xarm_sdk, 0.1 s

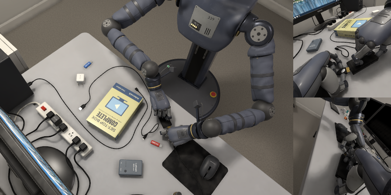R 487 70 6, 10 17 -98, 48 85 20, 34, tips 15 13 109, 15 80 110, 7 43 74, -10 40 66, -22 39 59. L 540 144 0, -18 -31 -93, -81 58 -3, 7, tips 18 -31 107, 20 -61 109, 6 -45 63, -10 -43 56, -22 -42 51. Base. Camera 955 232 1028, -42 -23 -88, -59 80 7
right.set_servo_cartesian([487.3, 70.2, 5.7, 168.4, 0.1, 150.6])
right.set_gripper_position(298)
right.move_thumb(15.4, 13.2, 109.5)
right.move_index(15.2, 80.3, 109.8)
right.move_middle(6.5, 43.4, 74.2)
right.move_ring(-9.7, 39.8, 66.2)
right.move_little(-21.6, 39.2, 59.5)
left.set_servo_cartesian([540.5, 144.2, -0.2, -177.9, -20.9, -126.6])
left.set_gripper_position(58)
left.move_thumb(17.9, -31.1, 107.0)
left.move_index(20.1, -60.7, 109.0)
left.move_middle(6.2, -44.5, 63.0)
left.move_ring(-10.0, -42.8, 56.5)
left.move_little(-22.3, -41.6, 51.3)
base.move(0.0, 0.0, 0.0)

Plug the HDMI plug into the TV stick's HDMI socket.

right.set_servo_cartesian([486.8, 69.4, -4.4, 170.0, 0.0, 150.6])
right.set_gripper_position(314)
right.move_thumb(15.4, 13.4, 110.0)
right.move_index(14.2, 83.4, 113.8)
right.move_middle(6.5, 43.4, 74.3)
right.move_ring(-9.7, 40.0, 66.1)
right.move_little(-21.1, 39.3, 60.0)
left.set_servo_cartesian([540.6, 143.2, -0.3, -178.0, -21.1, -126.6])
left.set_gripper_position(0)
left.move_thumb(19.3, -46.1, 98.9)
left.move_index(21.3, -44.7, 99.0)
left.move_middle(6.1, -44.5, 62.9)
left.move_ring(-10.5, -43.0, 56.5)
left.move_little(-22.0, -41.6, 51.0)
